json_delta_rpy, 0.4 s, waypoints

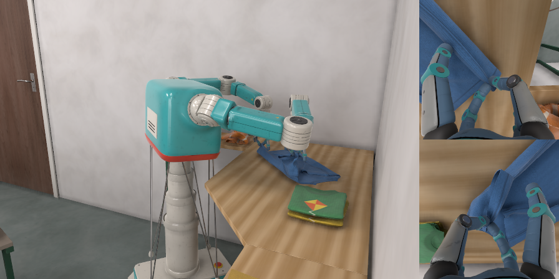R 417 -290 106, -1 -1 -100, 100 -9 -1, 0, tips 0 -8 121, 76 0 122, 0 5 119, -76 0 121. L 441 26 53, 0 0 -100, -100 7 0, 0, tips 0 8 121, 75 0 122, 0 -4 119, -76 0 122. Base. Camera -419 -1432 564, 35 89 -28, 93 -37 0

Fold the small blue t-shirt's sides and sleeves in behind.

{"right": {"position": {"x": 31.6, "y": -1.7, "z": 0.0}, "rotation": {"roll": -0.1, "pitch": -0.2, "yaw": 6.0}, "thumb": {"thumb_x": 0.0, "thumb_y": 20.9, "thumb_z": -15.8}, "index": {"index_x": -0.4, "index_y": 0.0, "index_z": 0.2}, "middle": {"middle_x": 0.0, "middle_y": -26.0, "middle_z": -23.0}, "ring": {"ring_x": -0.2, "ring_y": 0.0, "ring_z": -0.1}}, "left": {"position": {"x": 17.1, "y": -0.3, "z": 0.0}, "rotation": {"roll": 0.0, "pitch": -0.2, "yaw": 1.4}, "thumb": {"thumb_x": 0.0, "thumb_y": -22.0, "thumb_z": -17.0}, "index": {"index_x": 0.2, "index_y": 0.0, "index_z": 0.7}, "middle": {"middle_x": 0.0, "middle_y": 26.0, "middle_z": -22.2}, "ring": {"ring_x": 0.1, "ring_y": 0.0, "ring_z": 0.1}}, "base": {"forward": -0.1, "left": 0.0, "turn_left": 0.0}}
